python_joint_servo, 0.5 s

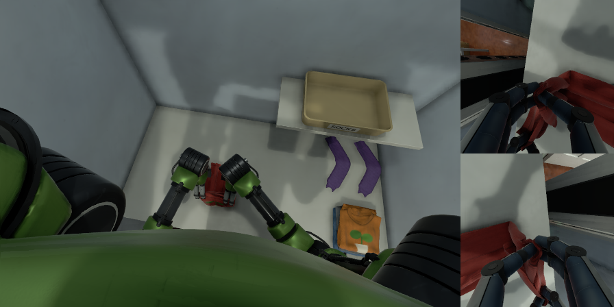R joints -51 -8 109 -8 -94 -126, 238 43 151, -50 5 -87, -87 5 50, 0, tips 0 -8 144, 12 5 146, -12 4 146. L joints -16 -26 123 -4 -88 -158, 239 158 151, -49 -5 -87, 86 11 -50, 0, tips 0 9 144, 12 -5 147, -12 -3 147. Torso joints 765. Base. Camera 89 12 967, 39 7 -92, 19 -98 0
right.servo_j([-0.892, -0.138, 1.905, -0.134, -1.648, -2.199])
right.gripper.move(0.000)
right.move_thumb(0.000, -0.008, 0.144)
right.move_index(0.012, 0.005, 0.146)
right.move_middle(-0.012, 0.004, 0.146)
left.servo_j([-0.276, -0.450, 2.151, -0.075, -1.537, -2.749])
left.gripper.move(0.000)
left.move_thumb(0.000, 0.009, 0.144)
left.move_index(0.012, -0.005, 0.147)
left.move_middle(-0.012, -0.003, 0.147)
torso.move(0.765)
base.move(0.000, 0.000, 0.000)

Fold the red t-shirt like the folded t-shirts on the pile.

right.servo_j([-0.746, -0.026, 1.697, -0.069, -1.583, -2.330])
right.move_thumb(0.000, 0.018, 0.128)
right.move_index(0.012, -0.017, 0.134)
right.move_middle(-0.012, -0.017, 0.134)
left.servo_j([-0.221, -0.266, 1.924, -0.053, -1.564, -2.804])
left.move_thumb(0.000, -0.018, 0.128)
left.move_index(0.012, 0.017, 0.134)
left.move_middle(-0.012, 0.019, 0.134)
